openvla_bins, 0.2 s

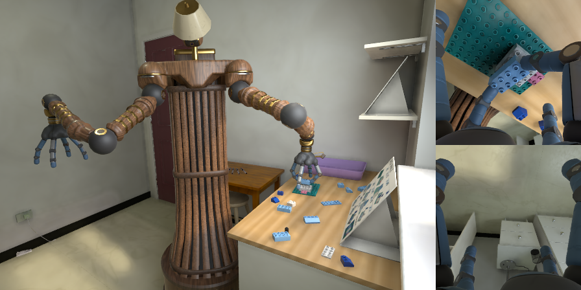R -789 70 1227, 4 98 20, 26 18 -95, 195, tips 0 -110 179, 109 0 179, 0 109 179, -109 0 179. L 517 213 1443, 3 98 19, 81 9 -58, 57, tips 0 38 170, 116 0 177, 0 -39 171, -118 0 177. Base. Camera 566, -4 -98 -20

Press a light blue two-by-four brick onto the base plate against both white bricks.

128 128 128 128 128 128 255 128 128 128 128 128 128 128 128 128 128 128 128 141 128 142 127 113 126 55 128 128 128 128 128 128 128 128 128 128 128 128 128 128 128
